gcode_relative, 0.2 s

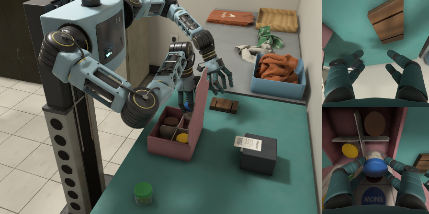R 400 46 136, 21 0 -98, 1 100 0, 37, tips 19 -27 130, 19 27 131, -19 28 131, -19 -29 131. L 492 251 122, 52 -24 -82, 43 90 0, 50, tips 19 33 131, 19 -33 131, -19 -33 131, -19 33 131. Base. Camera 595 -898 767, -26 79 -55, 95 32 0

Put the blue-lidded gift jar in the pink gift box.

T1 G91 G1 X0.4 Y0.6 Z-7.6 A0.0 B0.0 C0.0 S22.1
T2 G91 G1 X0.0 Y0.0 Z0.0 A0.0 B0.0 C0.0 S49.9
